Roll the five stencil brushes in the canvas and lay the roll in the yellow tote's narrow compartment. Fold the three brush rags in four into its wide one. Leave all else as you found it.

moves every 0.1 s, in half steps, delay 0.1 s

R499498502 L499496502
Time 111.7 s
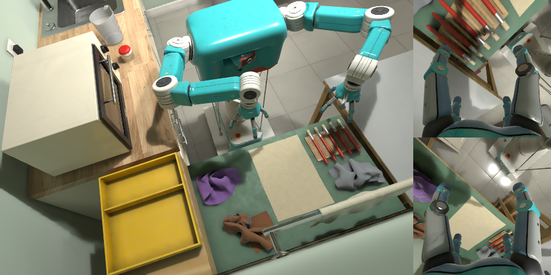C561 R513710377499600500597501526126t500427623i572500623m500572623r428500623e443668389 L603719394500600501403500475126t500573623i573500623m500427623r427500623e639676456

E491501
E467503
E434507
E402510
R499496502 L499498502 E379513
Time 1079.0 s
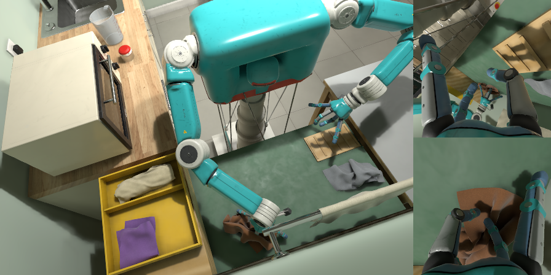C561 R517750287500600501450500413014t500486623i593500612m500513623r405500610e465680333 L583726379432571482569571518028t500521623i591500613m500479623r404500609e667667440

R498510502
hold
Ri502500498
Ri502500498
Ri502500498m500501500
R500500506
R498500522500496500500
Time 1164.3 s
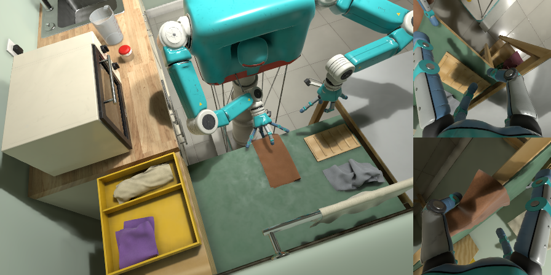C561 R534751375527557422519418446086t500449623i596500608m500548623r404500609e469696371 L590724398501600497474503597028t500521623i596500609m500479623r407500611e654667433

R498492510t500503500m500495500
R498492508502500502500t500503500m500495500
R498492508504500502500t500503500m500495500
R498492506t500503500m500495500
R498492506502500500500t500504500m500495500
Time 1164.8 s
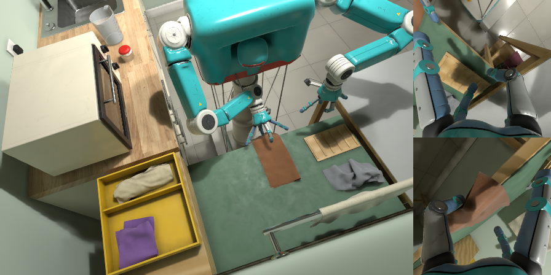C561 R534749377526560424519420443075t500453623i596500608m500541623r404500609e469696371 L590724398501600497474503597028t500521623i596500609m500479623r407500611e654667433

R498492508504500502500t500504500m500495500
R498492506504500502500t500505500m500495500
R498494506t500505500m500495500
R498494506502500500500t500505500m500495500e504494498
R498494506504500502500t500505500m500495500
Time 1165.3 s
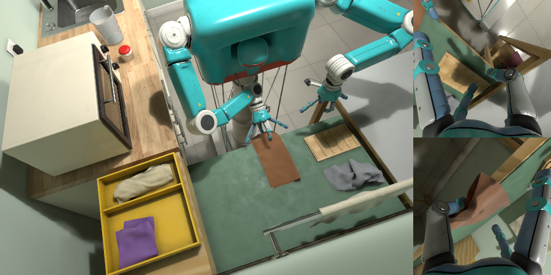C561 R533748378526562426520422441062t500460623i596500608m500535623r404500609e469695371 L590724398501600497474503597028t500521623i596500609m500479623r407500611e654667433

R500496506504500502500t500505500m500495500
R498498504t500506500m500495500
R498496504504500500500t500506500m500495500
R498498504t500506500m500495500
R500500506504500502500t500506500m500495500
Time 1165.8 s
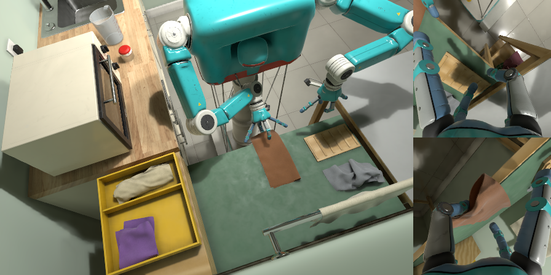C561 R533748380525565428521424438045t500468623i596500608m500527623r404500609e468695370 L590724398501600497474503597028t500521623i596500609m500479623r407500611e654667433

R500502506t500506500m500495500
R498502504502500500500t500506500m500495500
R498502504504500500500t500506500m500495500
R498500504504500502500t500506500m500495500
R498500504t500506500m500495500
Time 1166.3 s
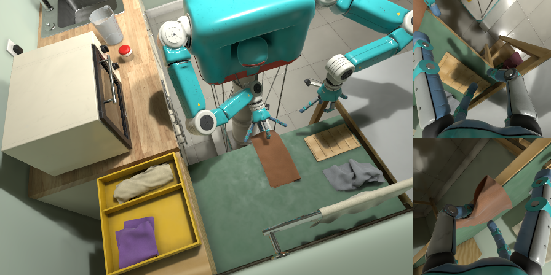C561 R533749381524568430522426436031t500476623i596500608m500521623r404500609e468695371 L590724398501600497474503597028t500521623i596500609m500479623r407500611e654667433

R498502506502500500500t500506500m500495500
R498502506504500500500t500506500m500495500
R498502504504500502500t500506500m500495500
R498502504504500502500t500506500m500494500
R500502504t500506500m500494500
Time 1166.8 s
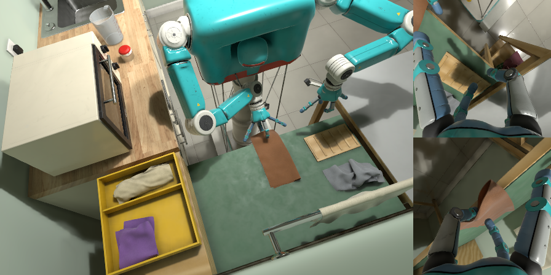C561 R532750382523570432523429434016t500485624i596500608m500514623r404500609e467696371 L590724398501600497474503597028t500521623i596500609m500479623r407500611e654667433

R500502504502500500500t500506500m500494500
R498502506504500502500t500506500m500494500
R498500506504500502500t500506499m500494499
Rt500506499m500494499
R500500502502500500500t500506499m500492501
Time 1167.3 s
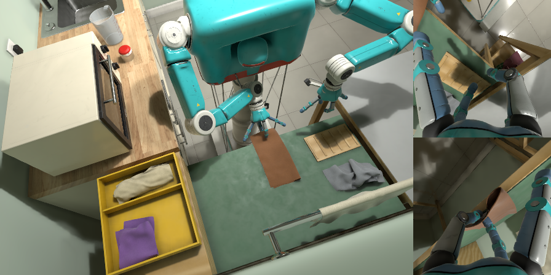C561 R532751383523572434523431432001t500493624i596500608m500508624r404500609e467696371 L590724398501600497474503597028t500521623i596500609m500479623r407500611e654667433

Rt500506499
hold
Rt500510494i499500501m500482491r501500501
Rt500517489i495500504m500471483r505500504
Rt500522484m500463475
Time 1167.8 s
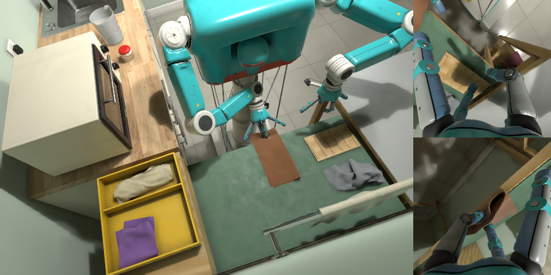C561 R532751383523573435523431431000t500494625i595500609m500507628r405500609e467696371 L590724398501600497474503597028t500521623i596500609m500479623r407500611e654667433

Ri495500504r505500504
Ri495500504r505500504
Ri495500504r505500504
Ri494500504r506500504
Ri494500504r506500504
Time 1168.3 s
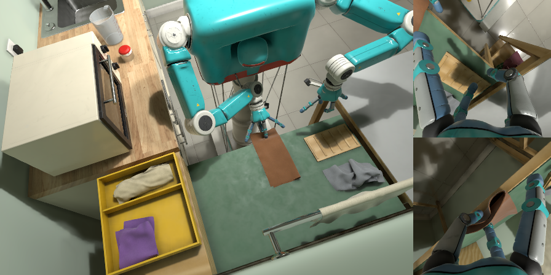C561 R532751383523573435523431431000t500493625i587500616m500506628r413500616e467696371 L590724398501600497474503597028t500521623i596500609m500479623r407500611e654667433

Ri494500504r506500504
Ri494500503r506500503
Ri494500503r505500503
hold
Ri495500502r504500502
Rr503500501
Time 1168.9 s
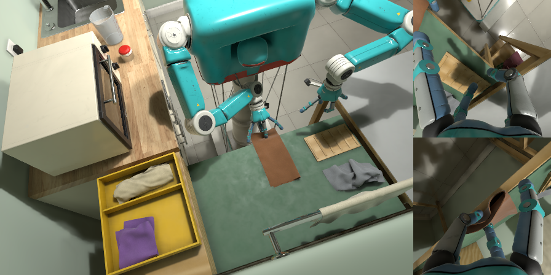C561 R532751383523573435523431431000t500493625i577500621m500506628r422500621e467696371 L590724398501600497474503597028t500521623i596500609m500479623r407500611e654667433

R500496500r502500501
R500484498502500502500r502500501
R500470494504500502500
R502462490504500500500e500480482
R504460488504500500500e502478480
R504458488504500502500e500480482
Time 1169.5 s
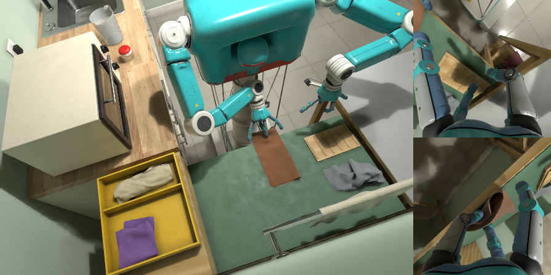C561 R532744381522575438524434429000t500493625i576500621m500506628r424500622e466693368 L590724398501600497474503597028t500521623i596500609m500479623r407500611e654667433

R504456486504500502500e498480484
R504456482506500502500e496476482
R504454480506500502500
R506452476506500502500t500523485
R508450472508500504500
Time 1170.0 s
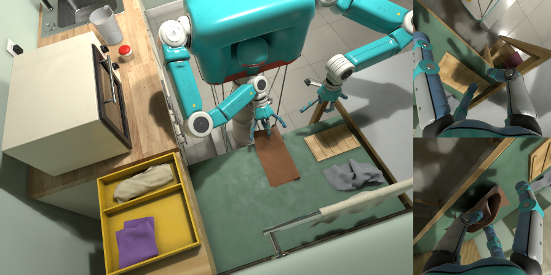C561 R534734376521578441525438426000t500493625i576500621m500506628r424500622e465686363 L590724398501600497474503597028t500521623i596500609m500479623r407500611e654667433

R508450470508500504500
R508450466508500502500
R508448460508500502500e494462478
R509450456508500502500e494460478
R509450454508500502500
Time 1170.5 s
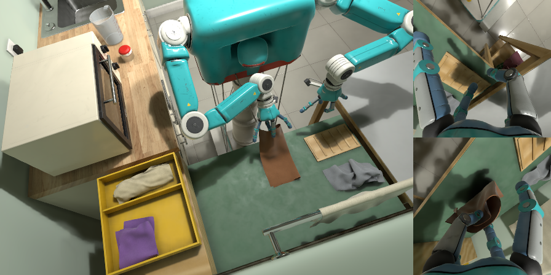C561 R536720366518583448527445421000t500493625i576500621m500506628r424500622e464677357 L590724398501600497474503597028t500521623i596500609m500479623r407500611e654667433

R507450454508500502500
R505448452506500502500
R503446452506500502500
R497446452506500502500
R491448454506500502500
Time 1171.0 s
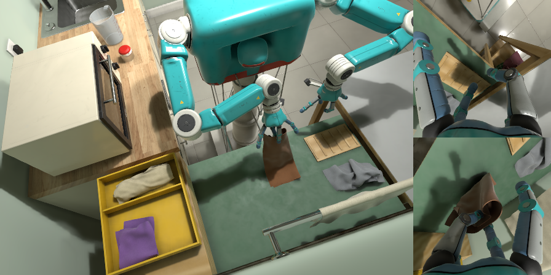C561 R537707353516587454528451417000t500493625i576500621m500506628r424500622e460667353 L590724398501600497474503597028t500521623i596500609m500479623r407500611e654667433

R489450454504502502500 L500498502
R485454458504500502500
R482460462504500502500
R478466466
R474472472502500500500e472476494
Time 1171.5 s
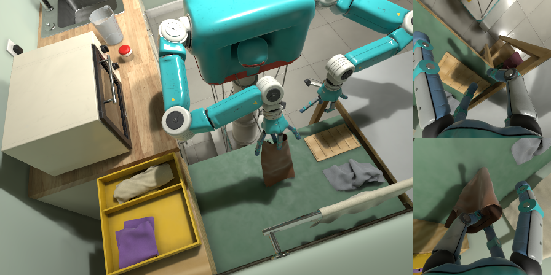C561 R533695341514590458529456415000t500493625i576500621m500506628r424500622e455660350 L590724399501600497474503597028t500521623i596500609m500479623r407500611e654667433

R472476474502500500500
R468480476502500502500
R466482478502500502500
R464484478502500500500
R462486480502500500500
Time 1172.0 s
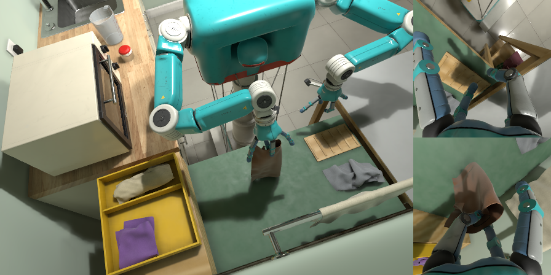C561 R525690334514591460529458414000t500493625i576500621m500506628r424500622e446656350 L591724399501600497474503597028t500521623i596500609m500479623r407500611e654667433

R460488482
R462490484502500502500
R474494492
hold
R500496502
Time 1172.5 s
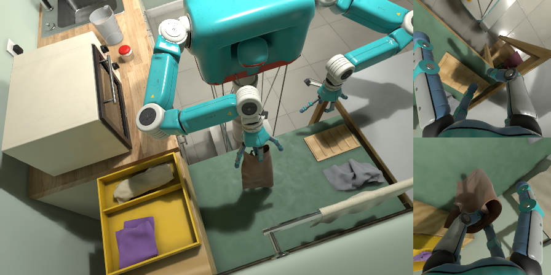C561 R516688329513591461530459414000t500493625i576500621m500506628r424500622e439655350 L590724399501600497474503597028t500521623i596500609m500479623r407500611e654667433

hold
hold
hold
hold
hold
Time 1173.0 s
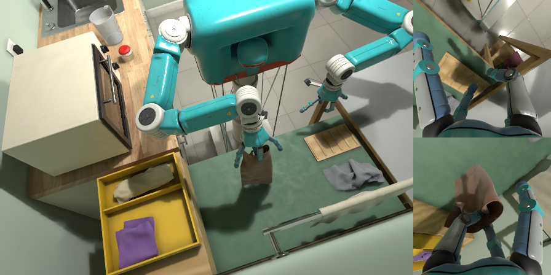C561 R516688329513591461530459414000t500493625i576500621m500506628r424500622e439655350 L590724399501600497474503597028t500521623i596500609m500479623r407500611e654667433

hold
hold
hold
hold
hold
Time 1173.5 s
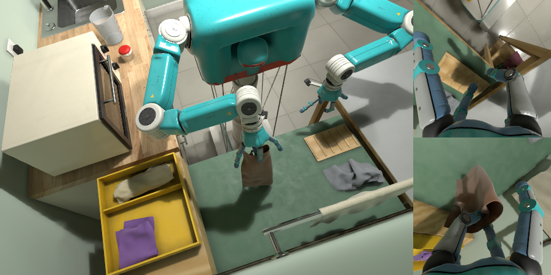C561 R516688330513591461530459414000t500493625i576500621m500506628r424500622e439655350 L590724399501600497474503597028t500521623i596500609m500479623r407500611e654667433

hold
hold
hold
hold
hold
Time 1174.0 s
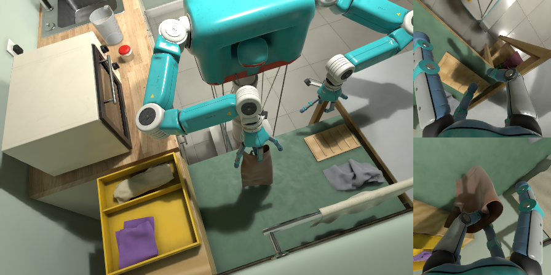C561 R516688330513591461530459414000t500493625i576500621m500506628r424500622e439655350 L590724399501600497474503597028t500521623i596500609m500479623r407500611e654667433

hold
hold
hold
hold
hold
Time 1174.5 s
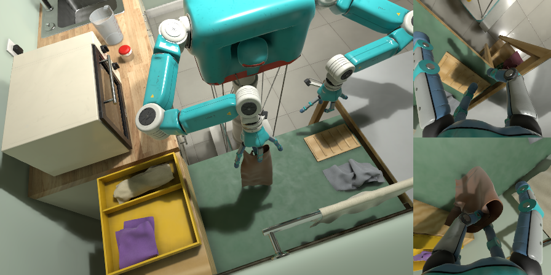C561 R516688330513591461530459414000t500493625i576500621m500506628r424500622e439655350 L591724399501600497474503597028t500521623i596500609m500479623r407500611e654667433

hold
hold
R500494500 L500496500
R500486500e500496502 L500488500e498496502
R500476502e500490504 L500476502e498488504
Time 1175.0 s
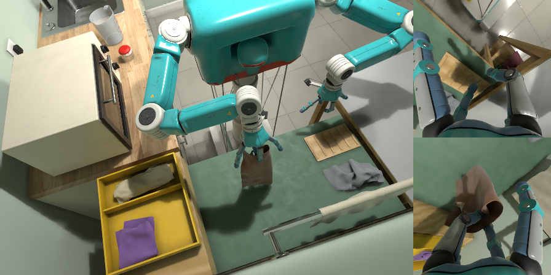C561 R516687329513591461529459414000t500493625i576500621m500506628r424500622e439655350 L591723398501600497474503597028t500521623i596500609m500479623r407500611e654667434

R498466502e502482504 L500466502e498478506
R498458502e502474504 L498458502e498470504
R500448502e504468504 L498448502e498464502
R500448502e504466502 L500448502e498462502
R500454502e502466502 L500454502e500464502
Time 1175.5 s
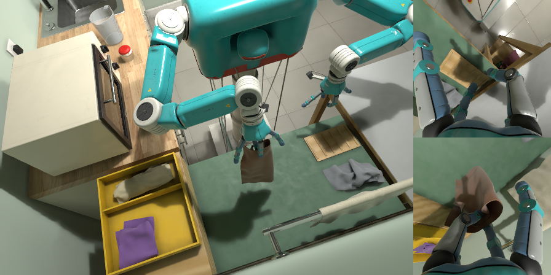C561 R516675329513591461529459414000t500493625i576500621m500506628r424500622e440647351 L590711398501600497474503597028t500521623i596500609m500479623r407500611e654658434

R500458502e500468502 L500458502e498466502
R500458502e500468502 L500458500e498466502
R500460502e500468502 L500460500e498466502
R500462502e500470502 L500462502e498466502
R498458500e500470502 L500460502e498466502
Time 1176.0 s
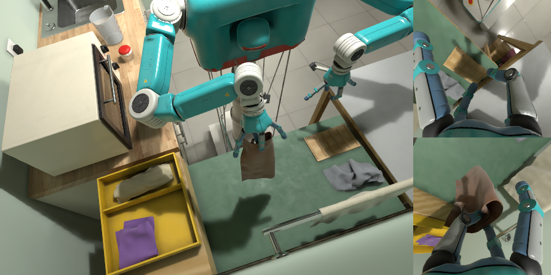C561 R516663329513591462530459414000t500493625i576500621m500506628r424500622e441637352 L591699398501600497474503597028t500521623i596500609m500479623r407500611e654648435

R498458500e500468502 L500460502e498466502
R500460502e502468502 L500460502e498466502
R500460502e502468502 L500460502e498466502
R500460502e500468502 L498460502e498466502
R500456502e502466502 L498456502e498464500
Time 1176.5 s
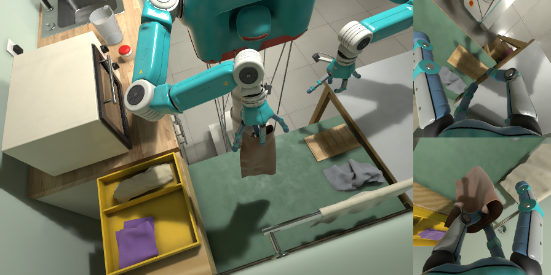C561 R516653329513591461529459414000t500493625i576500621m500506628r424500622e441628352 L591690399501600497474503597028t500521623i596500609m500479623r407500611e653639436

R500456502e502468502 L500456502e498464502
R500456502e502468502 L500456502e498464502
R500458502e500468502 L500458502e498464502
R500458502e502468502 L500460502e498466502
R500462502e502472504 L500462502e498470502
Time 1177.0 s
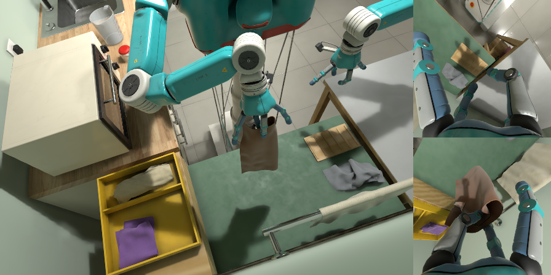C561 R516641329513591461530459414000t500493625i576500621m500506628r424500622e442619352 L591677399501600497474503597028t500521623i596500609m500479623r407500611e653629436

R500468502e500478504 L500468502e496472504
R498480502e500488506 L500480500e496482504
R498490502e500498504 Le498496504
L498496502
hold
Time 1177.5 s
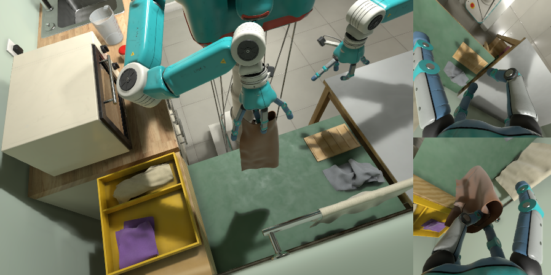C561 R516638329513591461530459414000t500493625i576500621m500506628r424500622e442616353 L590674398501600497474503597028t500521623i596500609m500479623r407500611e652625437

hold
L500496502
hold
hold
B503500500
B515500499
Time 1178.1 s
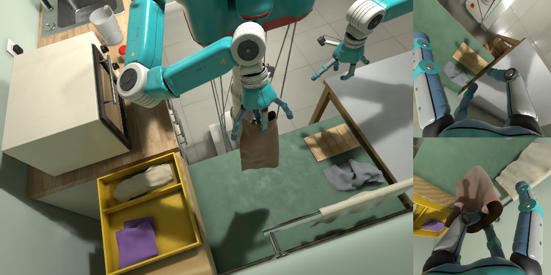C561 R516638329513591461529459414000t500493625i576500621m500506628r424500622e442616353 L590674398501600497474503597028t500521623i596500609m500479623r407500611e652625436

B530500499
B540500499
B544500499
B541500499
B531500499
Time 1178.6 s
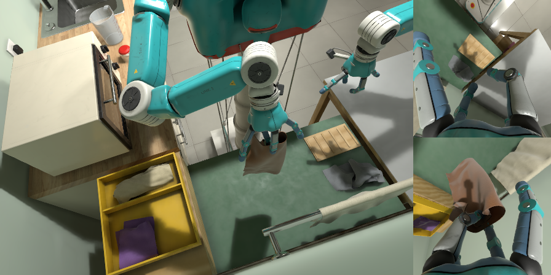C561 R522638308513592462530460413000t500493625i576500621m500506628r424500622e448616333 L596674377501600498474502597028t500521623i596500609m500479623r407500611e658625417

B515500498
hold
hold
hold
hold
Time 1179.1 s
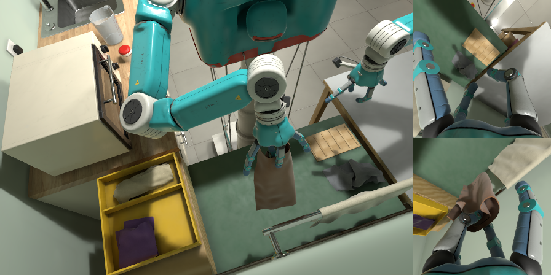C561 R522637306513591461529459414000t500493625i576500621m500506628r424500622e448616329 L596674375501600497474503597028t500521623i596500609m500479623r407500611e659625413

hold
R500496504
hold
hold
hold
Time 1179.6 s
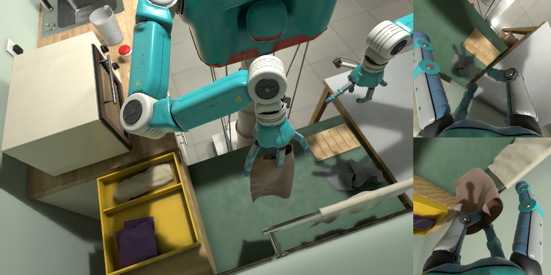C561 R522638306513591461529459414000t500493625i576500621m500506628r424500622e448616329 L597674375501600497474503597028t500521623i596500609m500479623r407500611e659625413

hold
hold
E496498
E476490
E445477
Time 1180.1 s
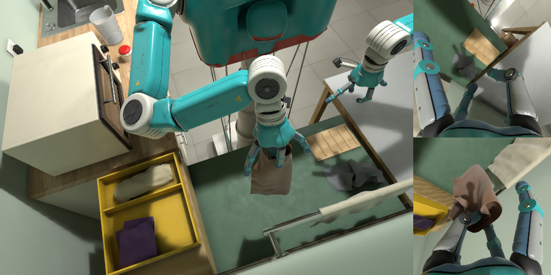C561 R522638306513591461529459413000t500493625i576500621m500506628r424500622e448616330 L597674374501600497474503597028t500521623i596500609m500479623r407500611e659625413

E413464
E392455
E389453
E405460
E437473
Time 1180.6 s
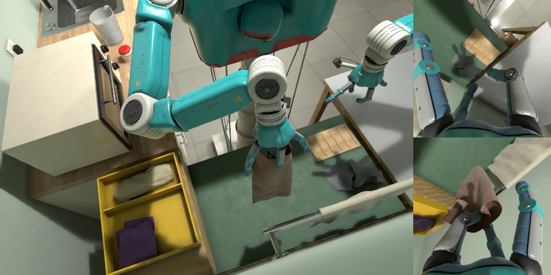C561 R522638305513591461529459413000t500493625i576500621m500506628r424500622e448616330 L597674374501600497474503597028t500521623i596500609m500479623r407500611e659625413

hold
hold
hold
hold
hold
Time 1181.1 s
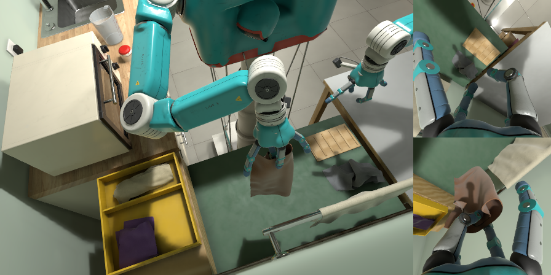C561 R522638305513591461529459413000t500493625i576500621m500506628r424500622e448616330 L597674374501600497474503597028t500521623i596500609m500479623r407500611e659625413

hold
hold
hold
hold
hold
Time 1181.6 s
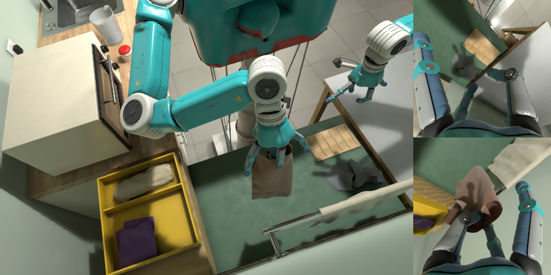C561 R522638305513591461529459413000t500493625i576500621m500506628r424500622e448616330 L597674374501600497474503597028t500521623i596500609m500479623r407500611e659625413

hold
hold
hold
hold
hold
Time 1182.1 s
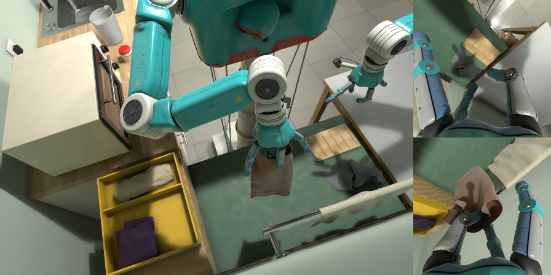C561 R522638305513591461529459413000t500493625i576500621m500506628r424500622e448616330 L597674374501600497474503597028t500521623i596500609m500479623r407500611e659625413

hold
hold
hold
hold
hold
